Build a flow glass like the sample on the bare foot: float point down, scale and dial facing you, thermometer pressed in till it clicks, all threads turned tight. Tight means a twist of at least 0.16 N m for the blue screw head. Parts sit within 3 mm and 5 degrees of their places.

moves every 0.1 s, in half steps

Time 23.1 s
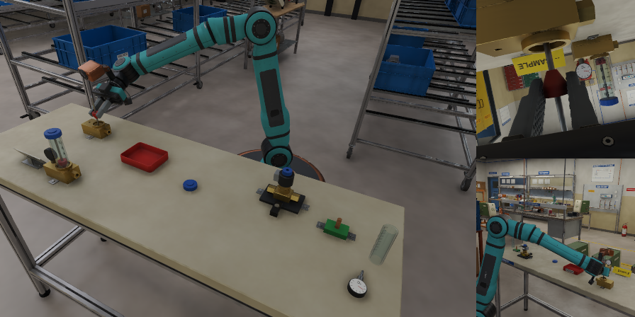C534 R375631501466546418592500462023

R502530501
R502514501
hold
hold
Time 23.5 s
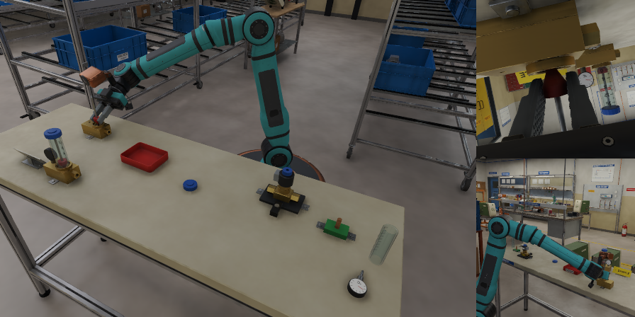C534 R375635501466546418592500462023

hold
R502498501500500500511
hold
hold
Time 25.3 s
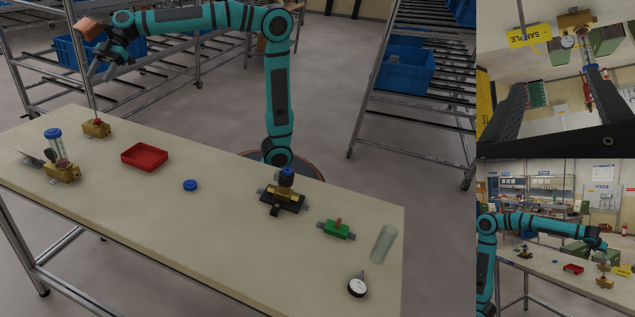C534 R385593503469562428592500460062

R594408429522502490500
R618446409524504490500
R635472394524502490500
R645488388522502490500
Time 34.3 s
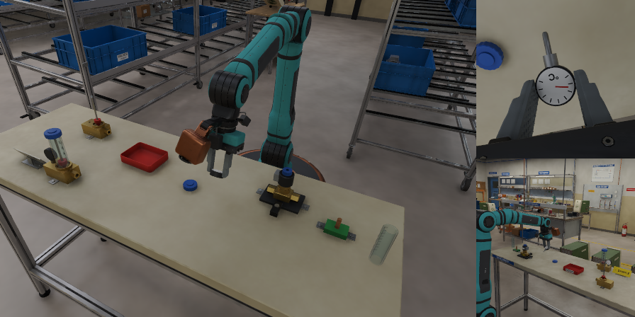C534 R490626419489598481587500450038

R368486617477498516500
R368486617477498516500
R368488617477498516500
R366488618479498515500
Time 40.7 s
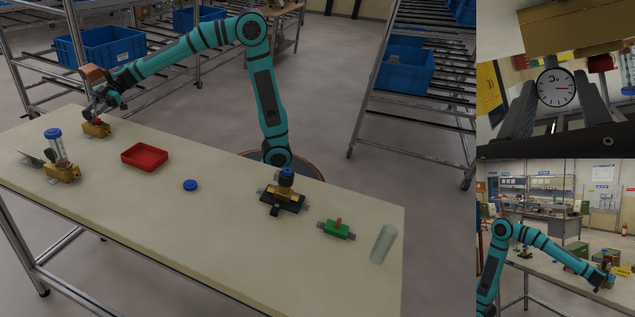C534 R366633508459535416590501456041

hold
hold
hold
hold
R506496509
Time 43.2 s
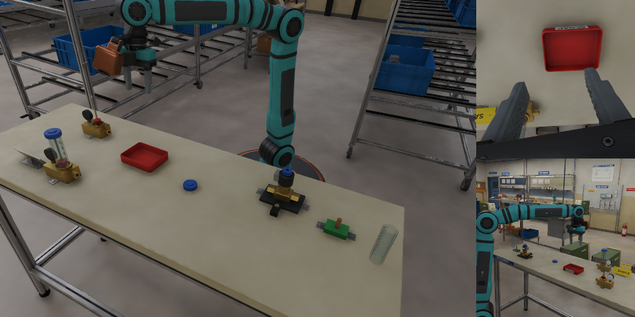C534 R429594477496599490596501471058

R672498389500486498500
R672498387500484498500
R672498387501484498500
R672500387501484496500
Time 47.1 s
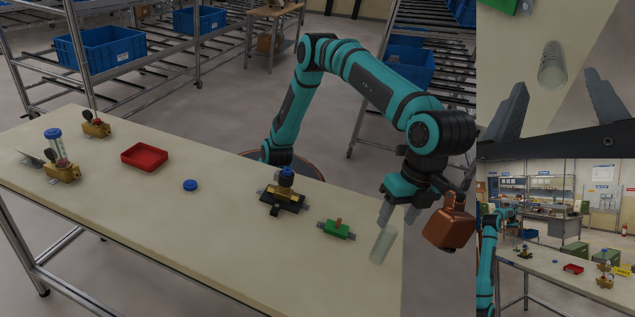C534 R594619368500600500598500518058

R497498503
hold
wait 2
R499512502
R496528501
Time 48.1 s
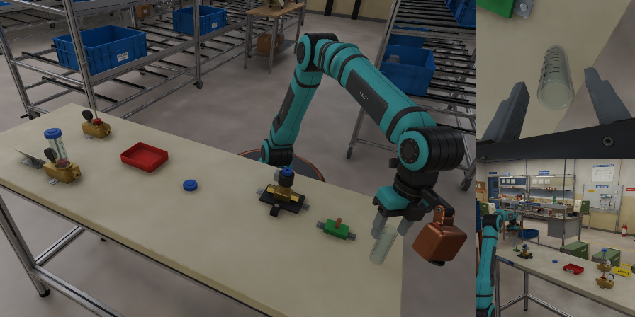C534 R593629368500600500598500518058

R499518502
R499506502
hold
R499498502500500500496
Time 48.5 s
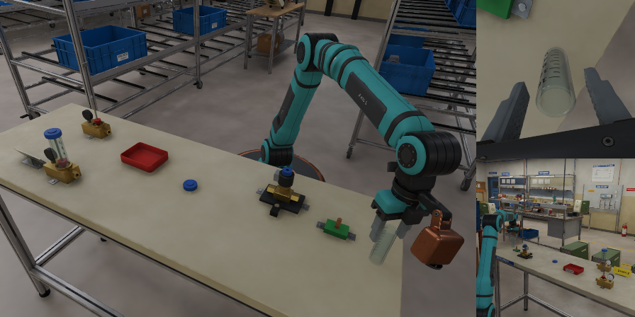C534 R593630368500600500598500518058

hold
hold
R499498502500500500496
hold
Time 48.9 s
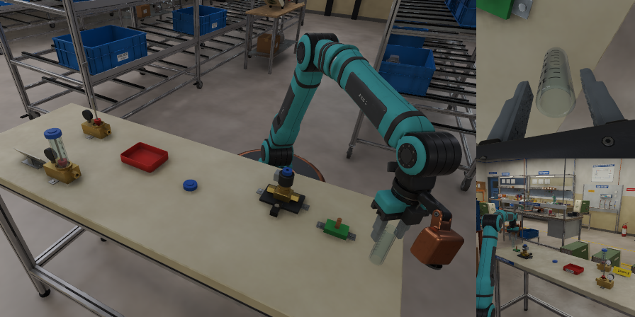C534 R593630368500600500598500518050

R498496500500500498496
hold
R499496502500500500496
R499498502500500500500
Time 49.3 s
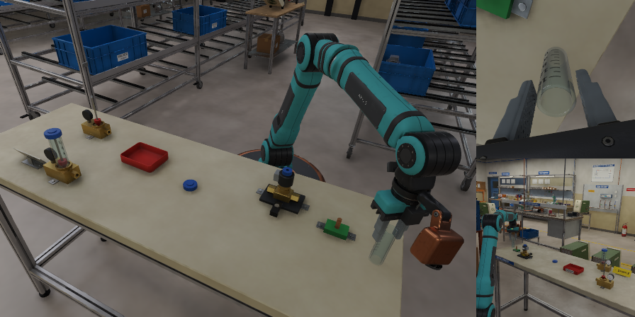C534 R593630368500600500598500518042

R499498502500500500496
hold
R499496502500500500496
hold
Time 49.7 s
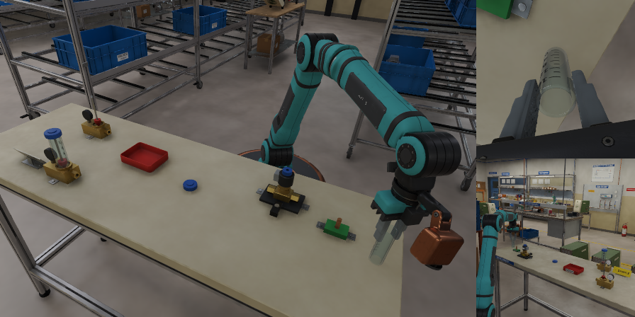C534 R593630368500600500598500518034

R499496502500500500496
hold
R499498502500500500496
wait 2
R497486503
R491474506
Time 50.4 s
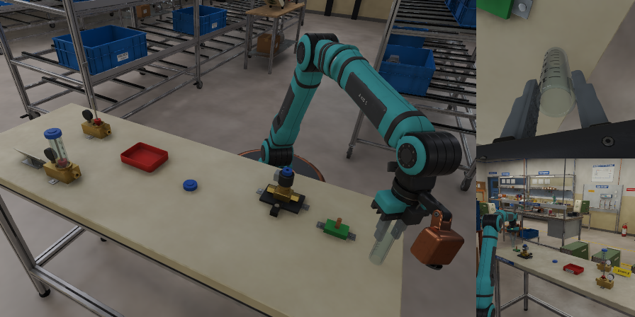C534 R593630368500600500598500518033

R475450516500504500500
R456432530498506500500
R427414547498510500500
R404406563500512500500
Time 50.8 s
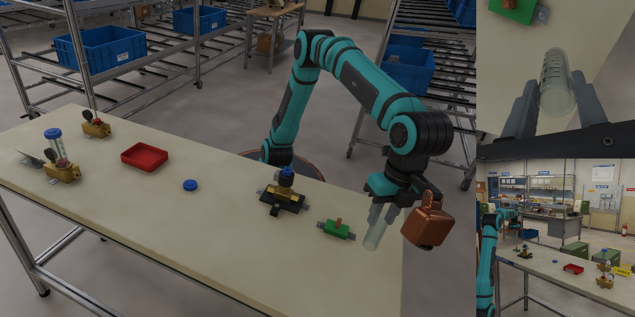C534 R586620373500600500599500515033

R386402574500514500500
R378402580500516500500
R374402583500516500500
R373404585500518500500
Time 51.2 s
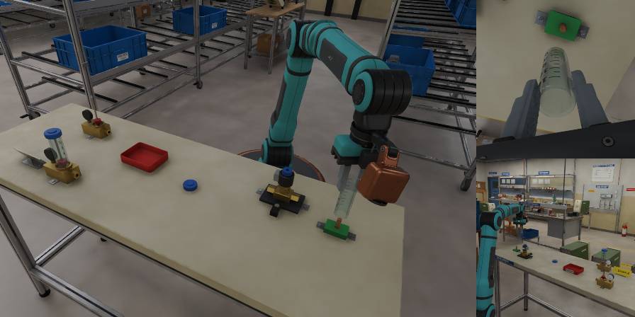C534 R567605384500600500600500506033

R370404584500518500500
R371404586500518502500
R369412586500516502500
R367422587500516502500
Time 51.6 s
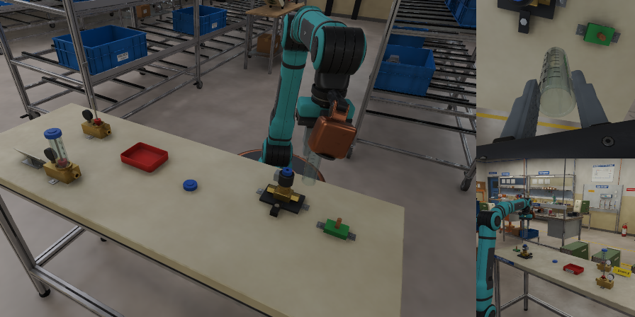C534 R547591397500600499600499497033

R362440590502516501500
R356460593502518501500
R353476596500518502500
R349488597500518502500
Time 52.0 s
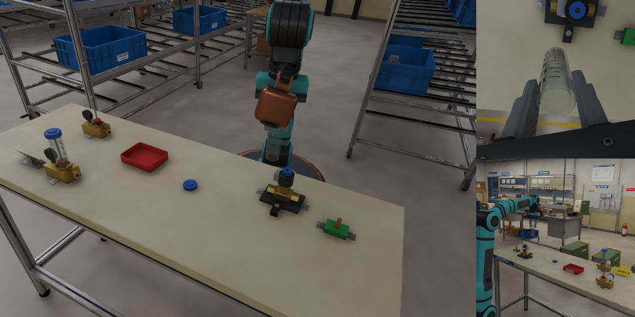C534 R524585411501600500599499487033

R349494599500516502500
R348498600500516502500
R348500600500516502500
R348498600500518502500
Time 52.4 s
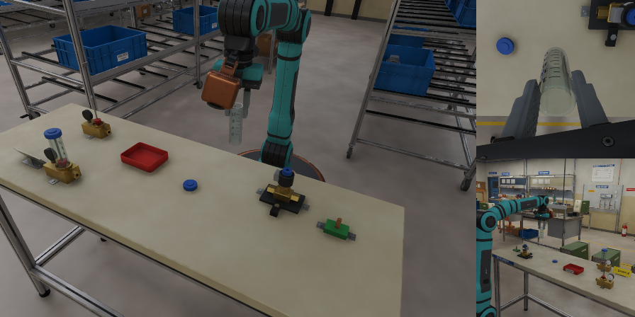C534 R500584426501600499598499478033

R348500600500518502500
R348498600500518502500
R348498600502518501500
R348498600502516501500
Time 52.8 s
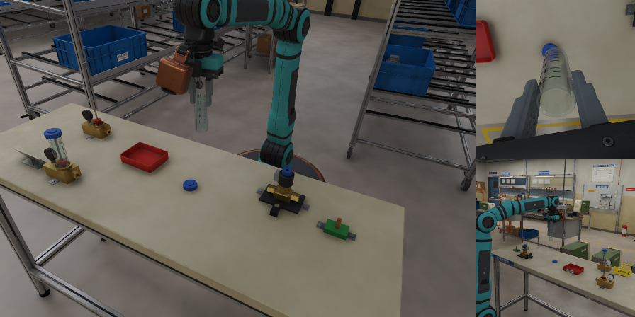C534 R477584441501600499595499468033

R348500600502516501500
R348500600500516502500
R348500600500518502500
R349498599500518502500
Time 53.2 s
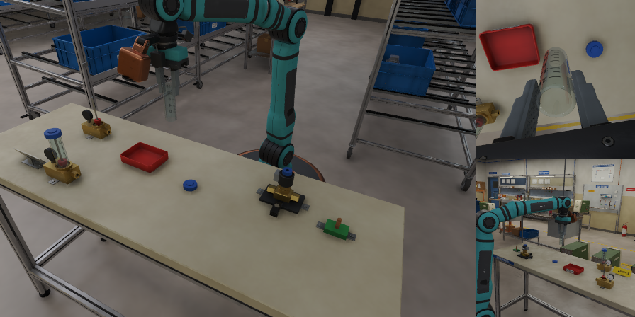C534 R453584456501600499592499460033

R349498599502518501500
R349498599502518501500
R350498601502516501500
R348496600500516502500
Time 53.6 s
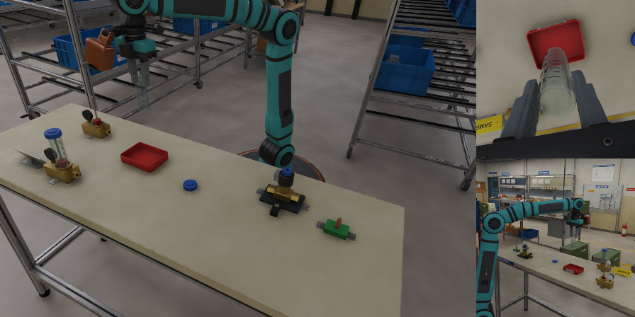C534 R429584471501600500587499451033

R349496599500516502500
R349494599500518502500
R349494599502518501500
R349494599502518501500
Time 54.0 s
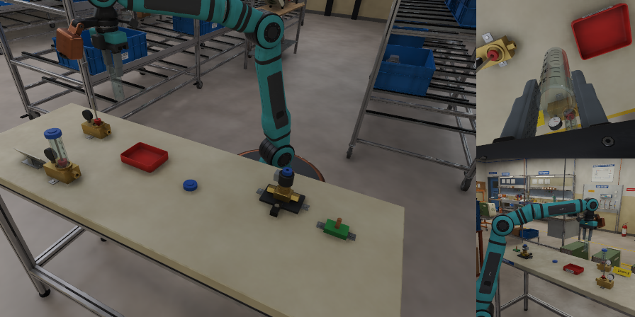C534 R405583486501600499582499443033

R351496597502516501500
R356498593500516502500
R374504583500514502500
R398510569500512502500
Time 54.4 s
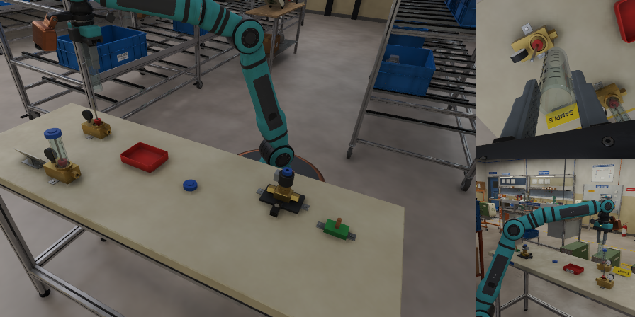C534 R383583500500600499577499436033

R432514548
R460514529
hold
hold
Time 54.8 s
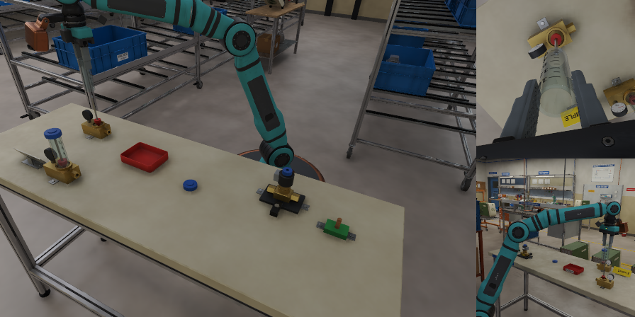C534 R376586504500600500576500435033

hold
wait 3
R505498503
R507498502
hold
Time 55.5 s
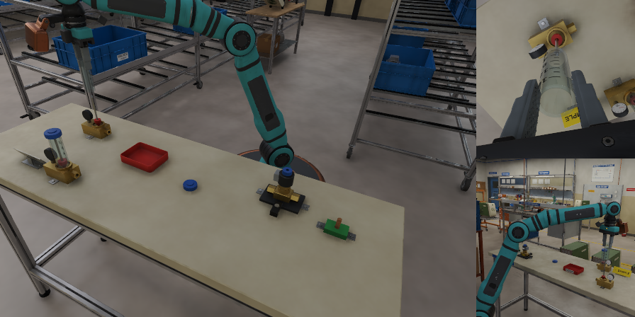C534 R376586504500600500576500435033

hold
hold
hold
R502512501
R502530501
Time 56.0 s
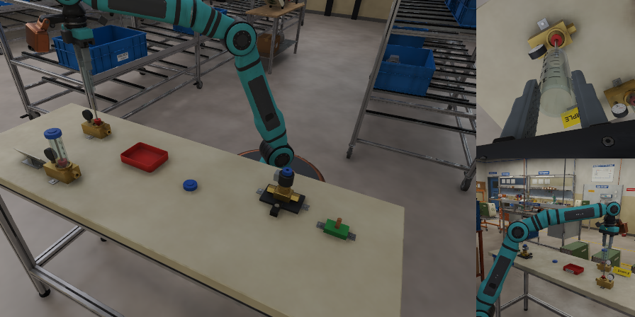C534 R377587504500600500576500435033

R502564500
R502590500
R504612499
R504618501
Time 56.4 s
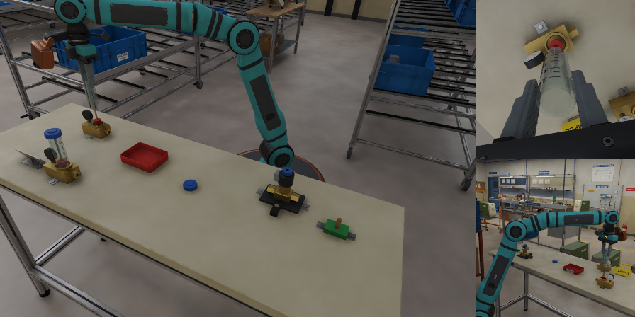C534 R377601504500600500576500435033

R504608501500500500500
R502592501
R502570501
R502554501
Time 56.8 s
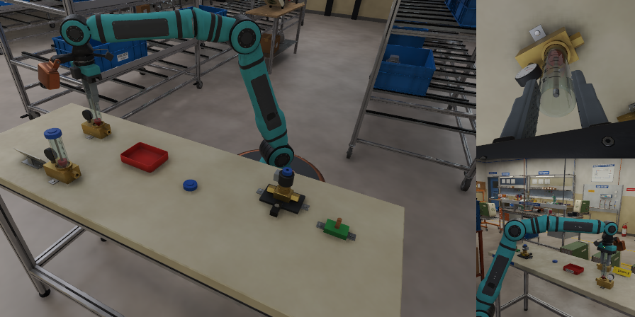C534 R377616504500600500576500435033

R502536501
R502522501
hold
hold
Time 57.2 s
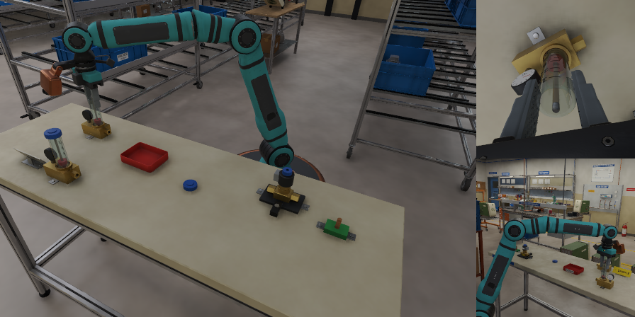C534 R377620504500600500576500435033

hold
R502498501500500500517
hold
hold
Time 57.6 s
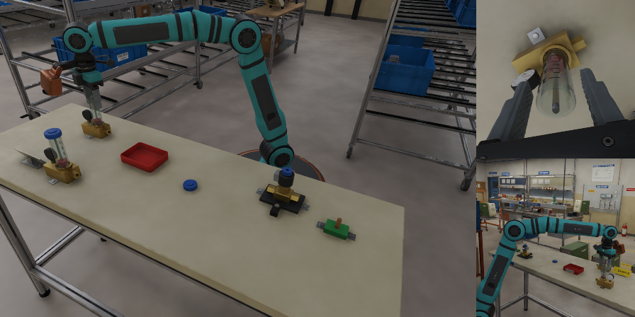C534 R377621504500600500576500435050

hold
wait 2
R502484501
R502468501
R504436499500496500500
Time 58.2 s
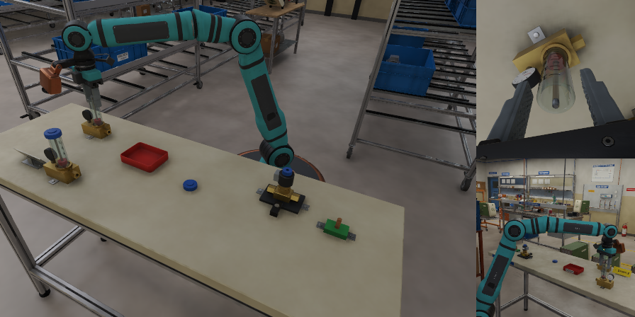C534 R377618504500600500576500435050

R509410496500490500514
R523388486500476500500
R542382471500464500500
R570398450500450500500
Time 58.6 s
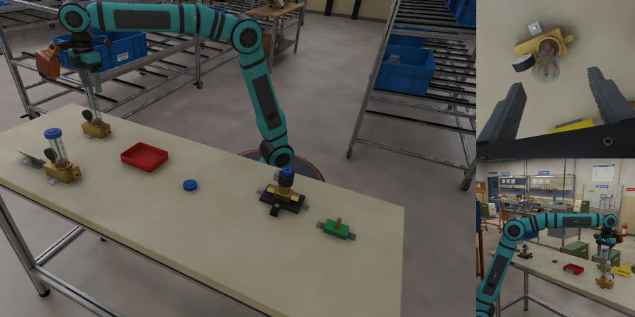C534 R380602501500600500584500445064

R596424429500442500500
R618456411500436500500
R634476399500434500500
R640490393500434498500
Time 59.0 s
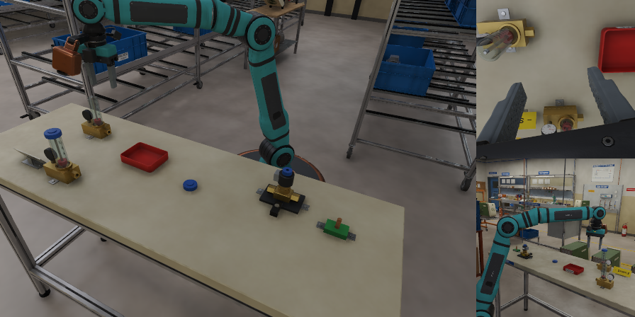C534 R398595487499600501597501477064

R644494390500434498500
R646498390498436499500
R646498390498436499500
R646500390498434499500
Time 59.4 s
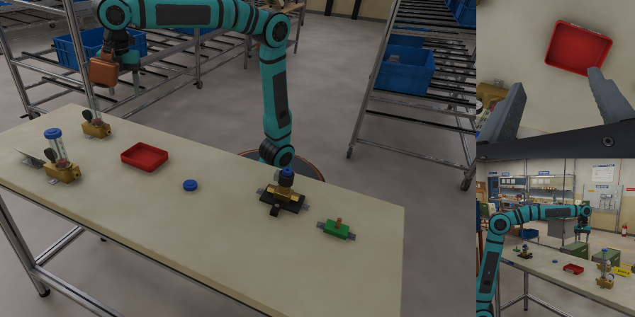C534 R420594470500600500599500512064

R644504390500434498500
R638520393500434498500
R632542401500434498500
R621572408498434499500
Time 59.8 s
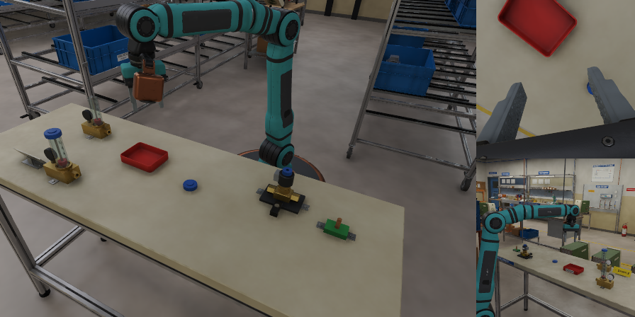C534 R442598453500600501588500547064

R613600414498434499500
R606618420498434499500
R601628424498434499500
R598632428498436499500
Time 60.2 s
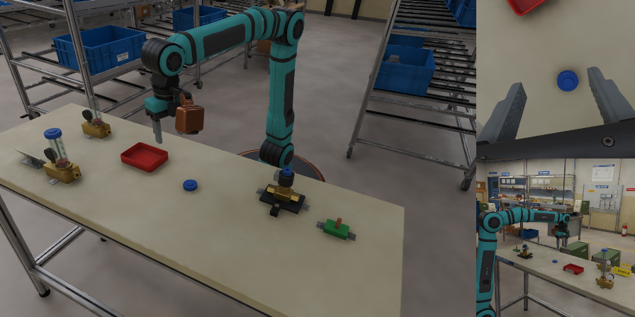C534 R458616441500600500566500575064

R590632432500440500500
R575622444500450500500
R558606459500462500500
R537580474498476499500
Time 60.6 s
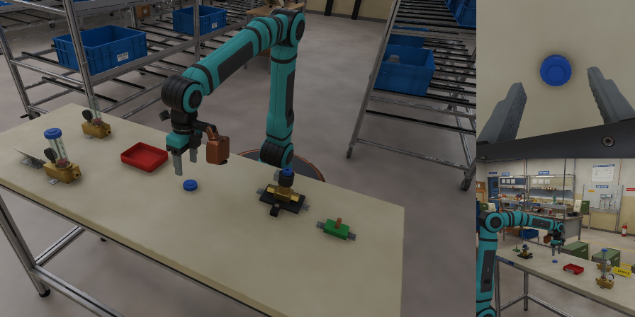C534 R469635432499600501544499590064

R522554488
hold
R504512499
hold
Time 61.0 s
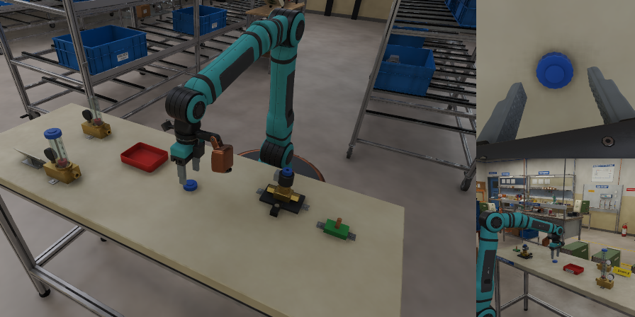C534 R471641431500600500541500591064

hold
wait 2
R502508501
R502522501
R502538501
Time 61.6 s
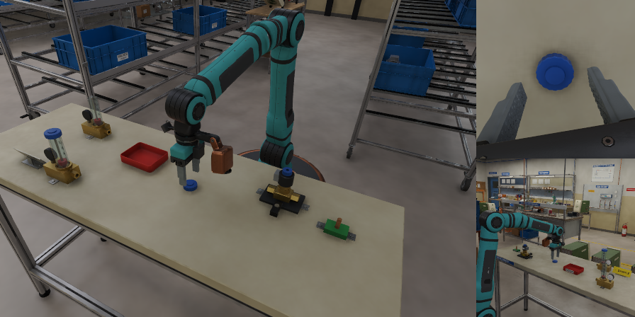C534 R471642431500600500541500591064

R502546501
R502540501
R502528501
R502516501
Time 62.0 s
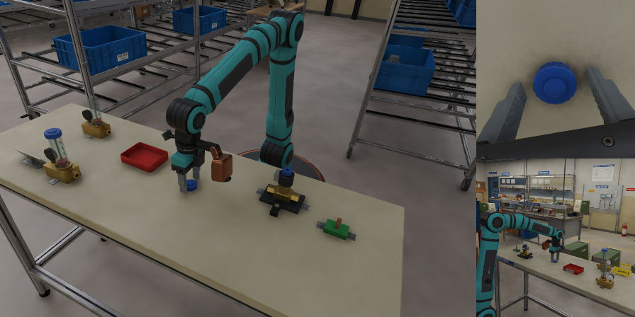C534 R471649431500600500541500591064

hold
R502500501
R502498501500500500460
R502496501500500500460
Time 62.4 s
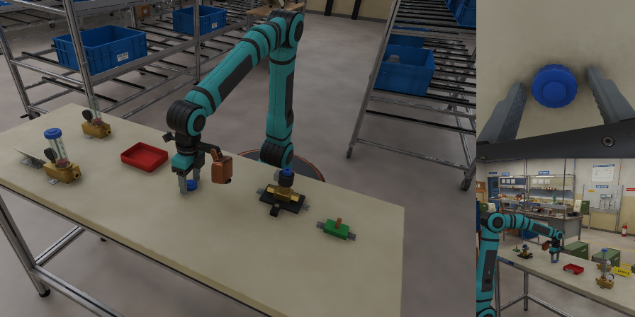C534 R471650431500600500541500591057

R502496501500500500460
R502496501500500500490
R502498501500500500490
R502498501500500500490
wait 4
R500486502
R499470502
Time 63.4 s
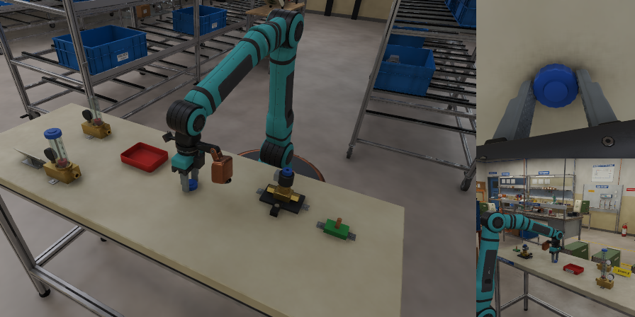C534 R471649431500600500541500591043

R488442511500498500500
R477418522500496500500
R458392537500492502500
R442374549500490502500
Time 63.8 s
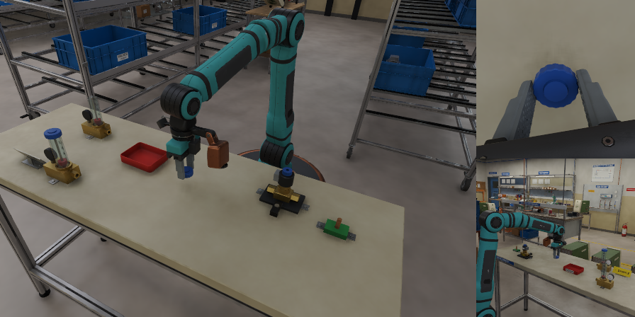C534 R467637434500600500538500592043

R428362559500488502500
R420360567500488500500
R413366571500486500500
R408380577502486500500
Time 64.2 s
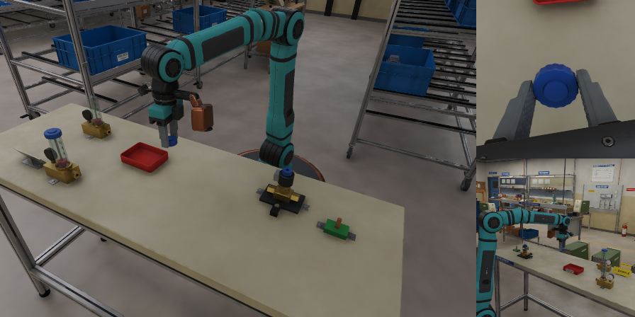C534 R454616444501600499532501595043

R397404583502484501500
R389430592502482501500
R377458601500480502500
R370478607500478502500
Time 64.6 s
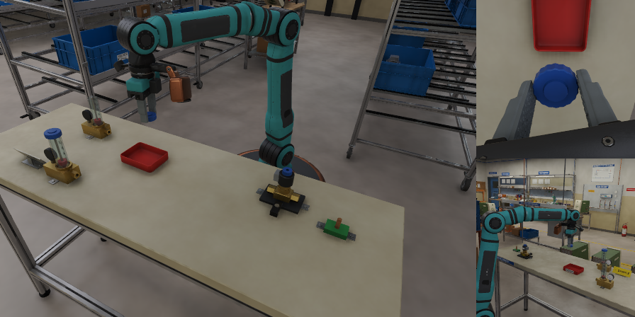C534 R436605458501600499522501598043

R366492609500478502500
R363498610502478501500
R363500612502478501500
R361498613502478501500
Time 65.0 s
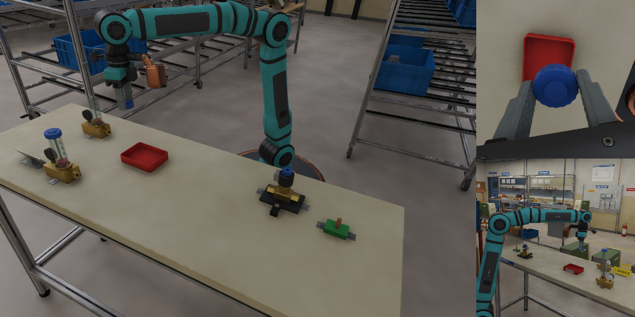C534 R414604475501600499510501600043

R361498613500478502500
R361494613500478502500
R363494612500478502500
R368494609502478501500
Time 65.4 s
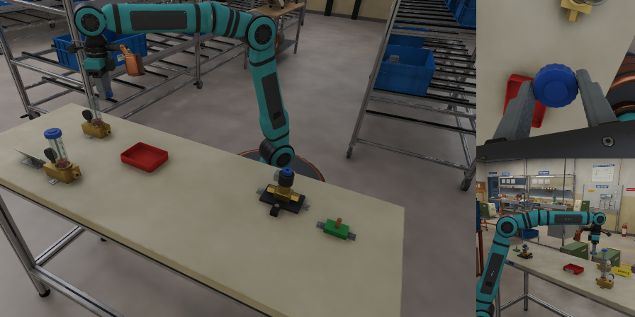C534 R393603492501600499497501600043

R383500595502480501500
R406506577502484501500
R437512553
R463512532500494502500
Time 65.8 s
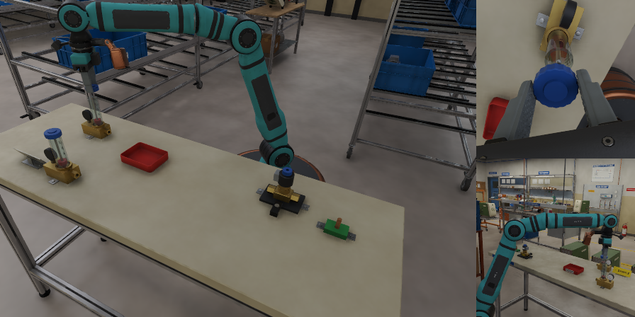C534 R378605503501600500489500599043

hold
R496502507
hold
hold
hold
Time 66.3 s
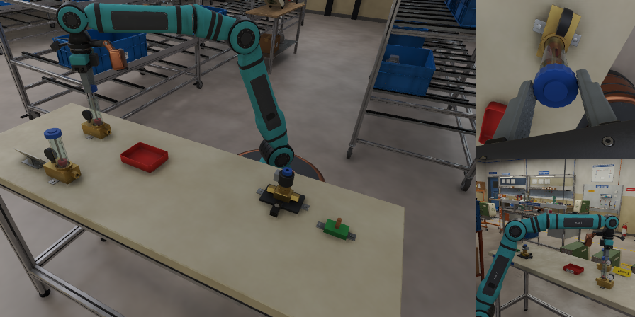C534 R376606504500600500488500599043

R500502500
R500506500
R498514499
R500520498
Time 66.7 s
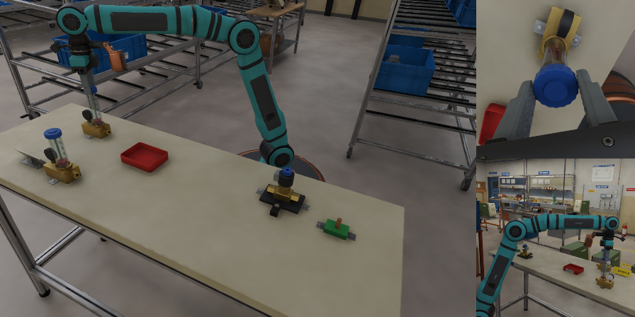C534 R376607504500600500488500599043

R500524498
R500524500
R502518500
R502512501
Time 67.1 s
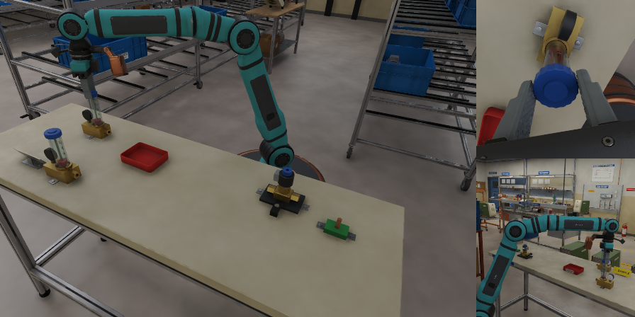C534 R376611504500600500488500599043

hold
hold
hold
R500502502500526500500
R500502502500552500500
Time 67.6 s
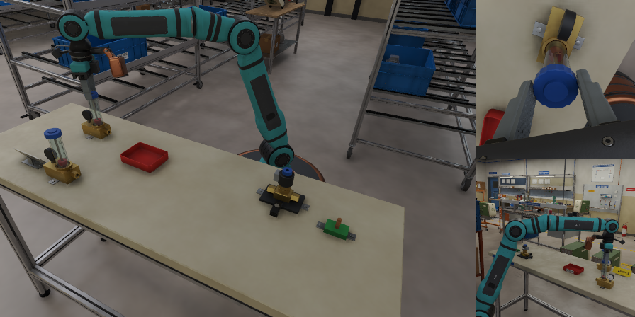C534 R376611504500600500494500600043

R500502502500590500500
R500502502500618500500
R500502502500636500500
R500502502500644500500
